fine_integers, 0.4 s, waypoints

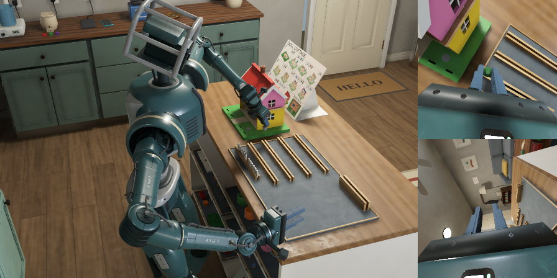R 489 -287 275, 74 68 -1, -1 0 -100, 24. L 347 493 120, 35 35 -87, 71 -70 0, 18. Base. Camera 415 -1360 1213, -15 83 -54, 99 16 -2
48926,-28670,27461,-14774,6544,-6407,2376,34744,49347,12019,-26434,-11025,-7010,1834,0,0,0

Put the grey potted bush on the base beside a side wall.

48914,-28670,27465,-14777,6549,-6410,2376,25296,57882,10660,-26839,-10305,-7108,24,-3,16,-1
